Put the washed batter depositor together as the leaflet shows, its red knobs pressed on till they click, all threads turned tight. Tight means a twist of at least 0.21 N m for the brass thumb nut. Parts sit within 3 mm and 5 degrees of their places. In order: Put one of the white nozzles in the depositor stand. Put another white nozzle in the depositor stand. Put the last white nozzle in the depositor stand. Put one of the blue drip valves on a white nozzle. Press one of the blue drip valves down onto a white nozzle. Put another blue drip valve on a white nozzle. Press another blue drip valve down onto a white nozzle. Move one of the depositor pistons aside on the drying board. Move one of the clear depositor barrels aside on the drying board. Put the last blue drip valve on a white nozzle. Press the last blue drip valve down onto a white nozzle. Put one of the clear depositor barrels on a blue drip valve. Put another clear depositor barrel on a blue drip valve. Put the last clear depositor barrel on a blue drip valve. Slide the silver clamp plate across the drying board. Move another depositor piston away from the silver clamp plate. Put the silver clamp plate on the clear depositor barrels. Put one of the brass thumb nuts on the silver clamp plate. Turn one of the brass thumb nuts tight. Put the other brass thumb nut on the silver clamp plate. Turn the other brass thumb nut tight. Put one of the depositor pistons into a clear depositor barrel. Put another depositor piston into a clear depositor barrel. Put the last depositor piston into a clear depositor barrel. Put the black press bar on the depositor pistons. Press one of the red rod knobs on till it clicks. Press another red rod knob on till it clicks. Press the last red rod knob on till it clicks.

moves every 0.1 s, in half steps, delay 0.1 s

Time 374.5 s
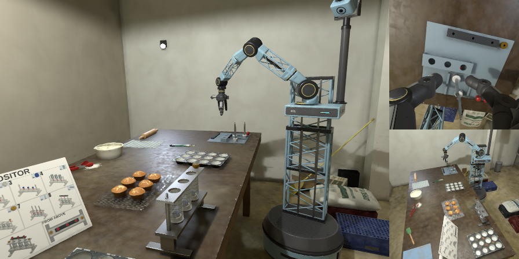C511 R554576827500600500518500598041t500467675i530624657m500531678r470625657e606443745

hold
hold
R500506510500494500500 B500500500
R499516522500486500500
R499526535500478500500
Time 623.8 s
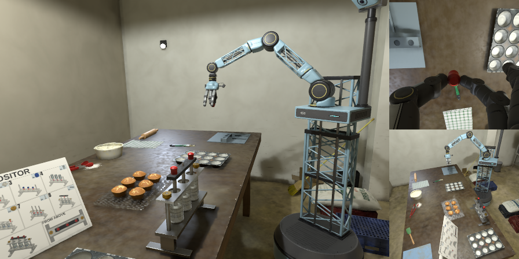C511 R529548753499600495463495407019t500477675i530595676m500519677r470595676e636436734

R498500498 B536500526
B543500533
R499500496 B550501541
B556501549
R499500494 B561501554
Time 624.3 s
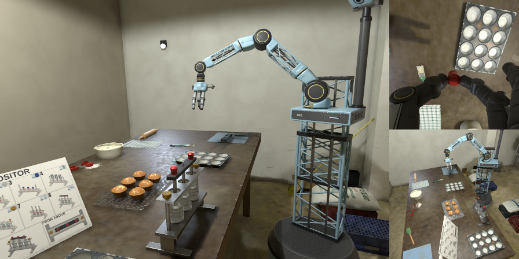C511 R505548709500600495477495403019t500477675i530595676m500519677r470595676e615436708

B564502560
B567503566
B570503569
R501498496 B572503569
B572503571
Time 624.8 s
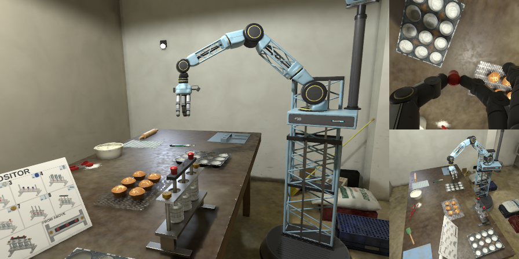C511 R481548632501600495501495400019t500477675i530595676m500519677r470595676e589436659

B570504572
B568504571
B566503567
B562503562
B557503559
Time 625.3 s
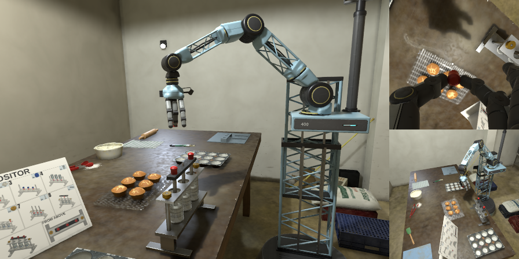C511 R477548548502600496526496403019t500477675i530595676m500519677r470595676e574436600

B551502553
R501498504 B545502545
B538502539
B531501531
R502498502 B523501521
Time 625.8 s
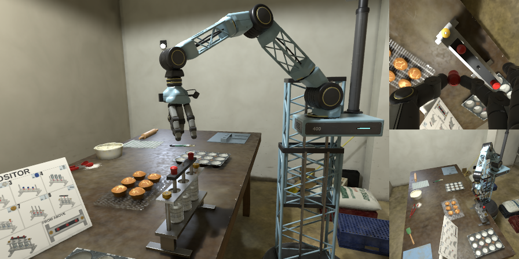C511 R487548491503600497542496410019t500477675i530595676m500519677r470595676e573436557

R501498506 B514500514
R498498508
hold
hold
hold
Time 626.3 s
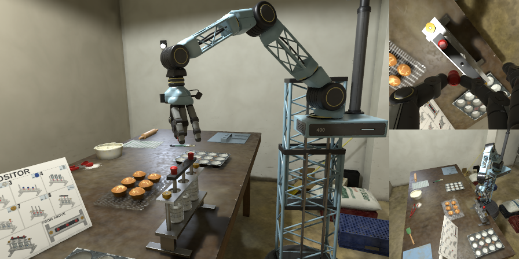C511 R489548482503600496545496411019t500477675i530595676m500519677r470595676e574436547

hold
hold
hold
hold
hold
R504512489
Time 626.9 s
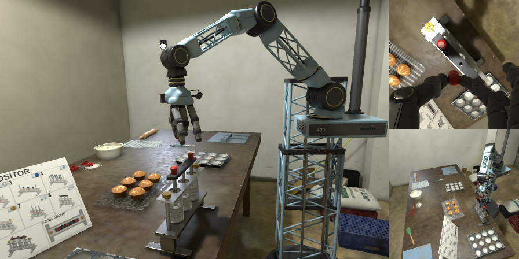C511 R489548481503600496545495411019t500477675i530595676m500519677r470595676e574436547

R508526479
R511538470500502500500
R511542470
R506538481
R504530491
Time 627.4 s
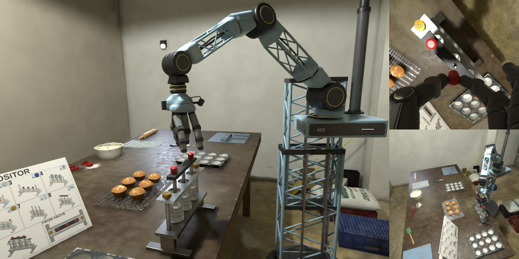C511 R491555476503600496544495411019t500477675i530595676m500519677r470595676e573439543

R502516498
hold
hold
hold
R498516500
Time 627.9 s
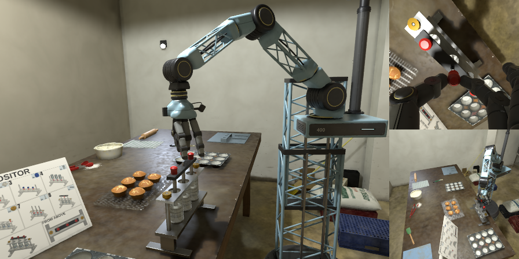C511 R492559474503600496544495411019t500477675i530595676m500519677r470595676e572440542

R497534497
R497538497
R496528499500502500500
R500520502
R502518500
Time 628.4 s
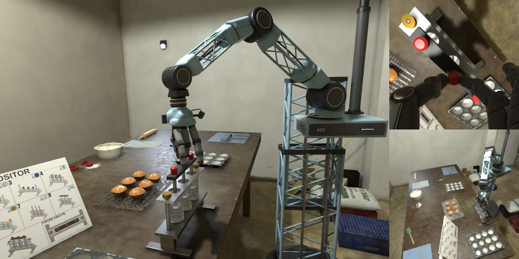C511 R491566474503600496544495410019t500477675i530595676m500519677r470595676e569444541

R500512500
hold
hold
hold
R500500498498500500500t500517494i500502499m500476490r500502499
